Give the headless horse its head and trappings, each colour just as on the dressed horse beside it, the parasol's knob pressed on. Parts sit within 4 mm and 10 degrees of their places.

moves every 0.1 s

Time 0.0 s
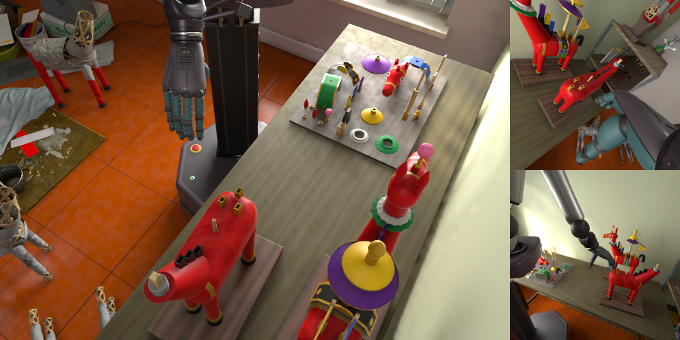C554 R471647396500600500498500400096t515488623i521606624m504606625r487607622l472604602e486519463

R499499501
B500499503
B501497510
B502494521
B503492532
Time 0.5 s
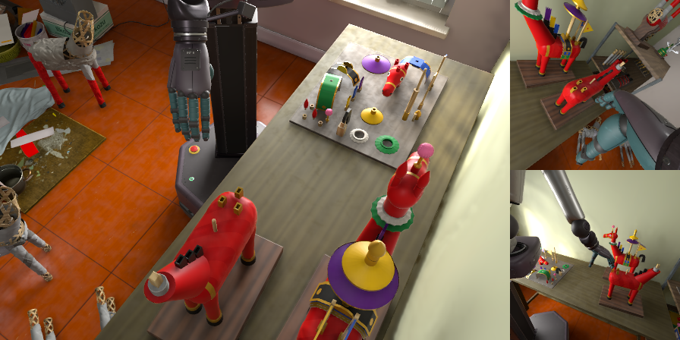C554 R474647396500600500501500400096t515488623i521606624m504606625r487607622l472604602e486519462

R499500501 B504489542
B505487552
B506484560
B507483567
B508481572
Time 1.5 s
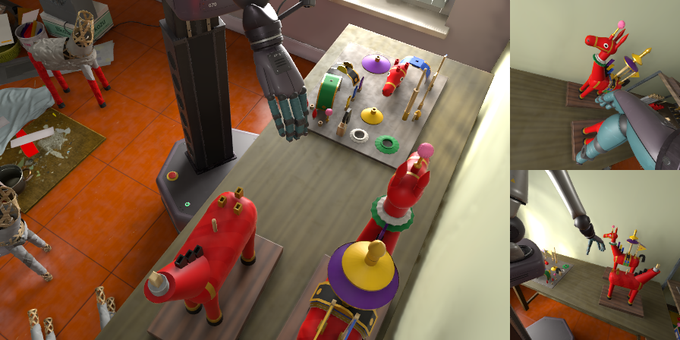C554 R516647397500600500550500414096t515488623i521606624m504606625r487607622l472604602e494519461

B508480579
B508481574
B507483569
B506484562
B505486554
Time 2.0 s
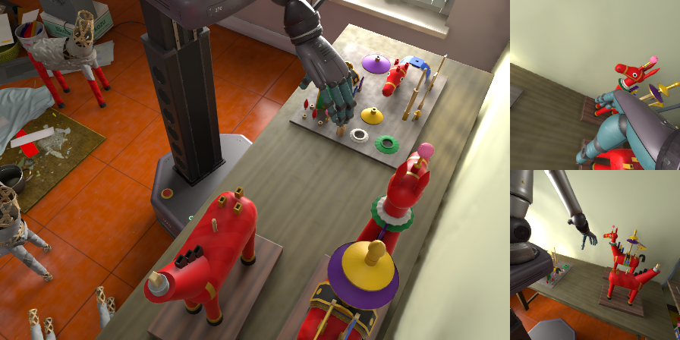C554 R536647406500600500571500429096t515488623i521606624m504606625r487607622l472604602e498519462

B505488545
B504491536
B503493526
B501496515
hold
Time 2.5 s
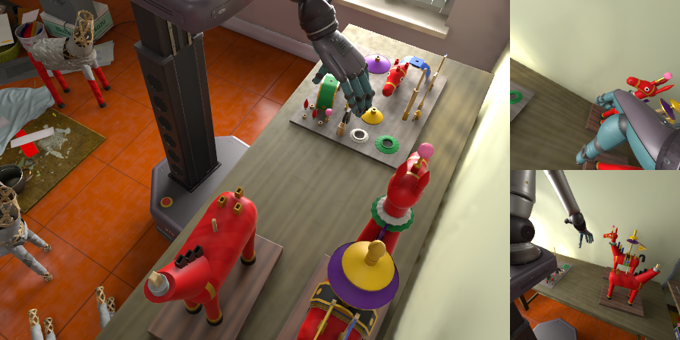C554 R543647410500600500577500437096t515488623i521606624m504606625r487607622l472604602e499519463

hold
hold
hold
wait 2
R499500500
R499504500e500505500
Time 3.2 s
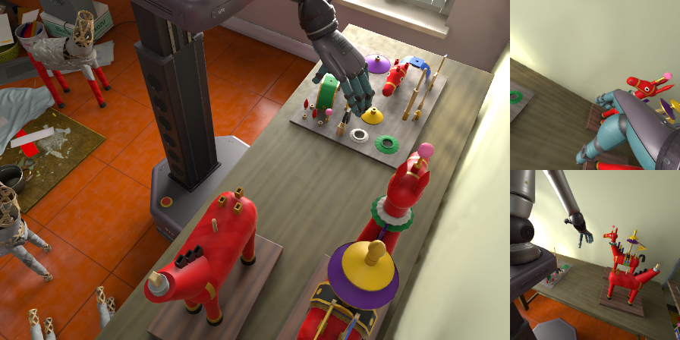C554 R543648410500600500577500437096t515488623i521606624m504606625r487607622l472604602e499519463

R499511500e500512500
R498520501e500520500
R498528501e504527500
R498533501e508531499
R499532500e507531499
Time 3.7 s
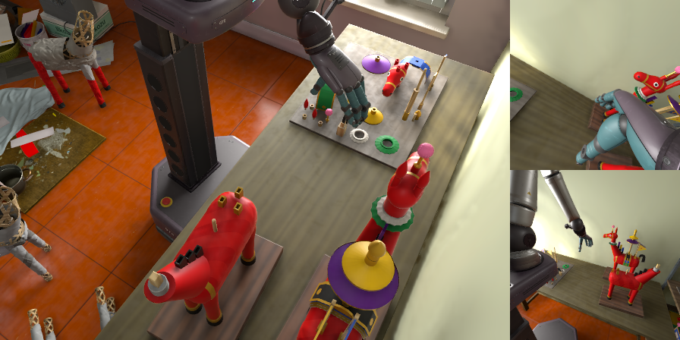C554 R542657410500600500577500437096t515488623i521606624m504606625r487607622l472604602e501527463

R499530500e504530499
R499528500e501528500
R498527500e500528500
R498526500e498527500
R499526500e499528500
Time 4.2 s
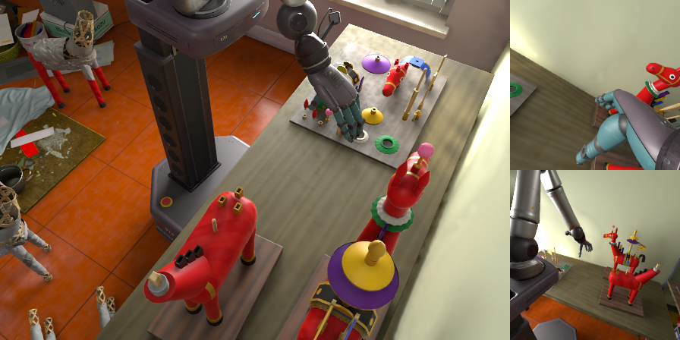C554 R542667410500600500577500437096t515488623i521606624m504606625r487607622l472604602e502538463

R499527500e500528500
R499527501e500528500
R499527501e499527500
R499526501e498527500
R499522500e494525501
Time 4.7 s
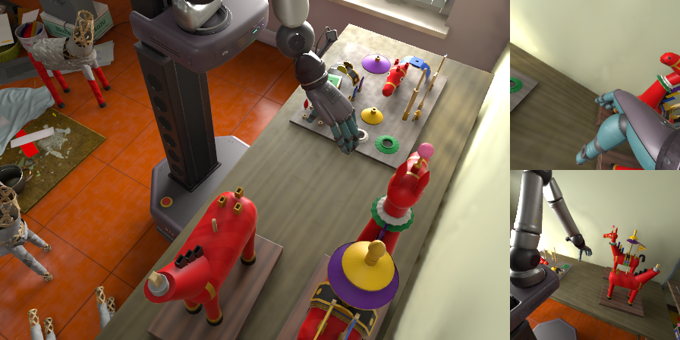C554 R543679410500600500577500436096t515488623i521606624m504606625r487607622l472604602e502549462

R498516500e491519502
hold
hold
hold
hold
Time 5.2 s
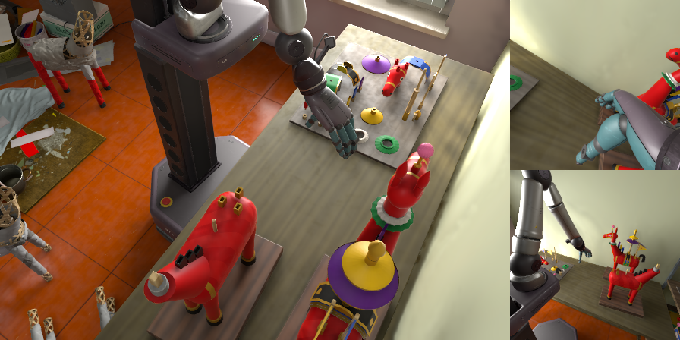C554 R542682410500600500577500437096t515488623i521606624m504606625r487607622l472604602e499554463

hold
Ri499500500m500496500
Ri497500500m500476497r500484501l500495502
Ri496500500m501449480r500456492l502471507
Ri495500500m502445456r502438465l506442491
Rm502466457r503453448l507442463
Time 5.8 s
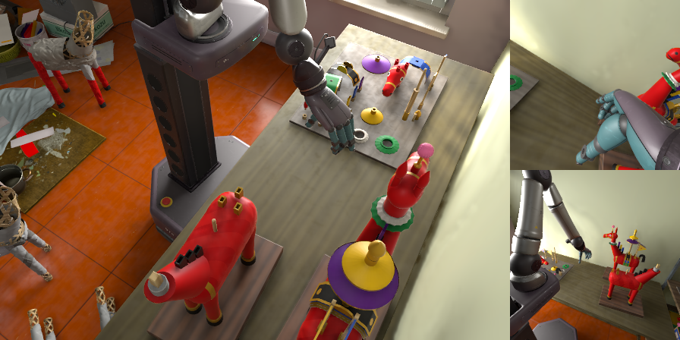C554 R542682410500600500577500437078t515488623i517605624m505555605r488561612l474572608e499554463

Rm501488474r502479458l505467455
Rm501497492l501493467
Rm500499495l500501487
Rr500500498
Rr500500498l500500498
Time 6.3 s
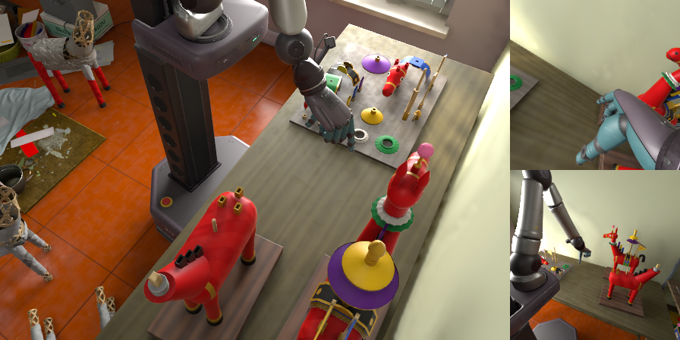C554 R542682410500600500577500437072t515488623i515605624m506544576r490540570l479539561e499554463

Rm500500499r500500498l500500499
Rr500500498
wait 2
Rr500501499
hold
Rr500500499
R499497501t500505502i500490502
R500487504500499500500t500512502i500484502
R501475508500497500500t500511501i500490501
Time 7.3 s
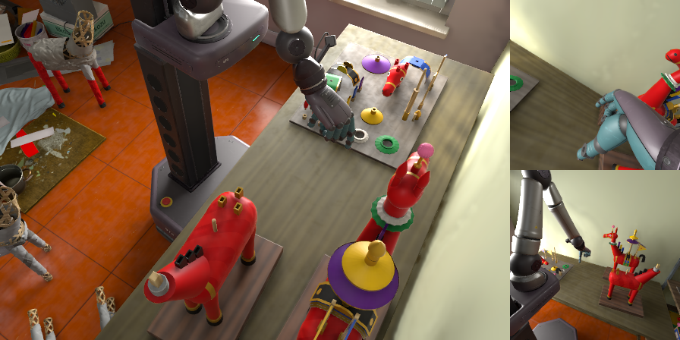C554 R543681411500600500578500437058t515496625i515593626m506544575r490540566l478539560e498553463

R502469518500493500500t500511500i500496500
R504469527500489500500t500501500i500498500e454485512
R505473537500485500500t500499500i500499500e462488518
R508481548500481500500t500507500i500493500m500500499
R509489558500479500500t500521500i501482500m500500497r500500497l501500498
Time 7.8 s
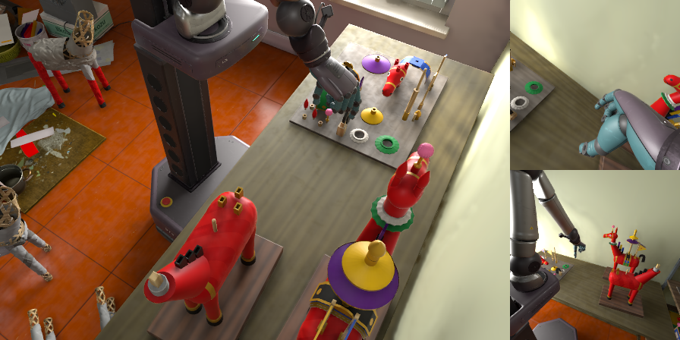C554 R545670424500600500587500451047t515504625i515587626m506544574r490540566l478539560e482548468

R511498566500477500500t500499500i500499500m500500499r500500499l501500500
R511504570500478500500t500496500i500506500m500500501r500500501
R512509571500480500500t500492499l500500501
R511513569500484500500
R511515564500488500500
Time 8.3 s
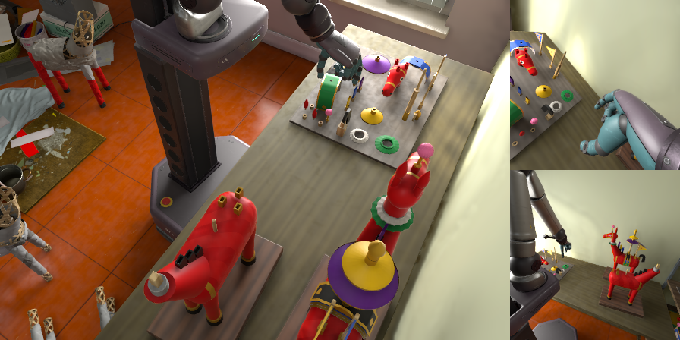C554 R550672448500600499597500475047t515505624i515589626m506544574r490540566l479539560e479547474

R509517559500491500500
R509518555e526505522
R508520554e529506527
R509522555500501499500e532509533
R509526557500504499500e536513543
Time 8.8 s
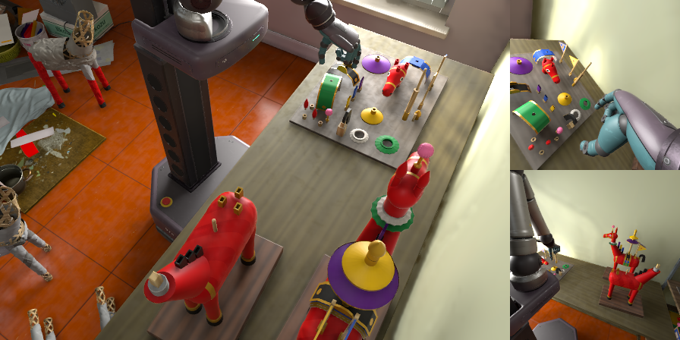C554 R554679471499600500599500483047t515505624i515589626m506544574r490540566l479539560e489548483

R509531559500507500500e539519555
R509537559499510500500e539527568
R509542556499512500500e537535576
R507548550500512499500e536542575
R505550541500511499500e534546566
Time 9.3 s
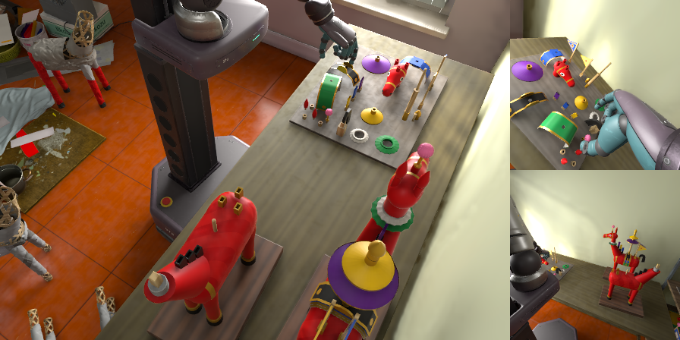C554 R558696496499600499595500469047t515505624i515589626m506544574r490540566l479539560e505559508

R503548528500509499500
R501540517
R500526508
hold
hold
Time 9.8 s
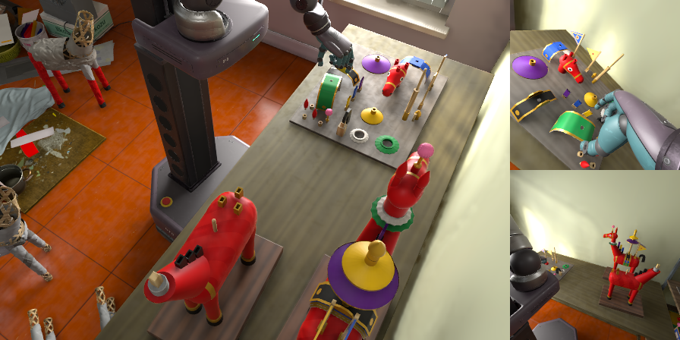C554 R559709502500600499593500463047t515505624i515589626m506544574r490540566l479539560e515572522

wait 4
R499499499
hold
hold
R499507498
R498514498501500500500
R498522497
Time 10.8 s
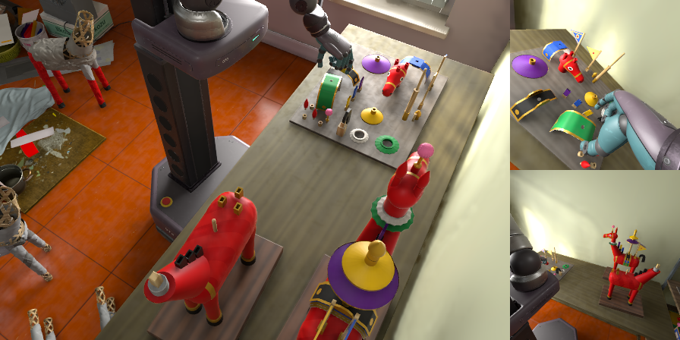C554 R559710501500600499593500463047t515505624i515589626m506544574r490540566l479539560e517573522

R499525497
R499526498
R499527498
R498525499
R498521498
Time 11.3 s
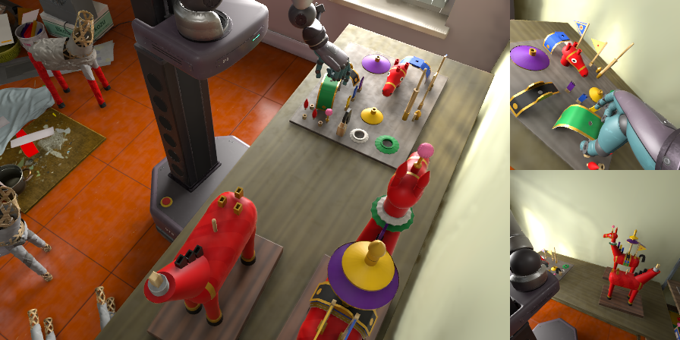C554 R559721500500600500593500463047t515505624i515589626m506544574r490540566l479539560e526583522

R499514499
R499507499
hold
hold
hold
Rt500513500i500490500
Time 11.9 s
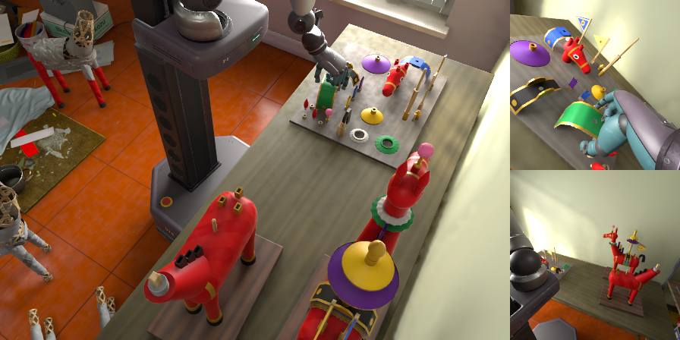C554 R559724500500600500593500463047t515505624i515589626m506544574r490540566l479539560e529586522

hold
Ri500490500
Rt500502500
Rt500499500
Rt500501500i500497499m500500498r500500498l500501499
Rt500501500i500497499m500500499r500500499
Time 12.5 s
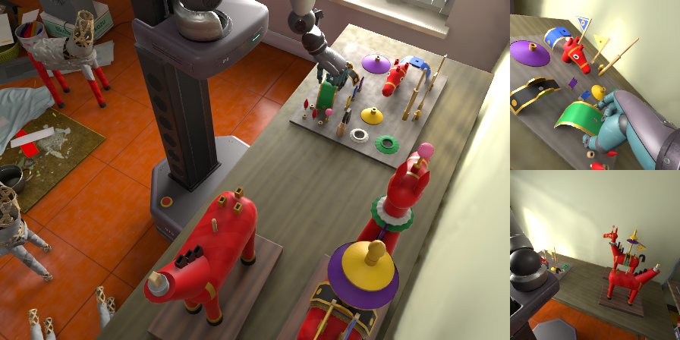C554 R559724500500600500593500463030t515516624i515578626m506544574r490540566l479539560e529586522

Rt500502500i500496500m500500498r500500499
Rt500501500i500501500m500500501r500500501l500500501
hold
hold
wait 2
R499487499
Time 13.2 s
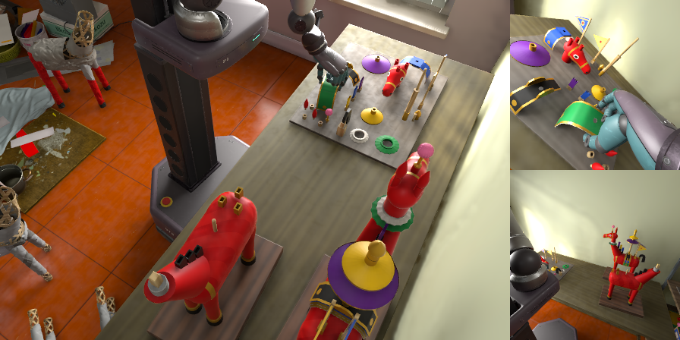C554 R559724500500600500593500463028t515517624i515577625m506544574r490540566l478539560e529586522

R499473498500499500500
R499455494
R498444488500498500500
R497437480500497500500
R496434472500496500500
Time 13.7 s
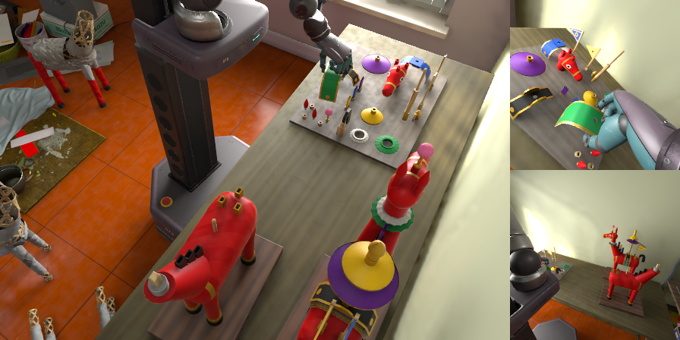C554 R559708497500600500594500465028t515517624i515577625m506544574r490540566l478539560e518571516

R494435463500496500500
R493437457500496500500
R491441453
R490444450500497500500
R487448446
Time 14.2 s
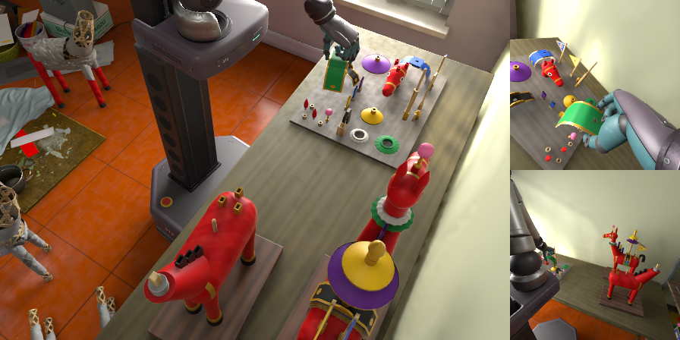C554 R557686483500600500595500470028t515517624i515577625m506544574r490540566l478539560e495551496

R486451444500500500500
R484455443500502500500
R484458443500503500500
R482461441500504500500
R480462439500506500500
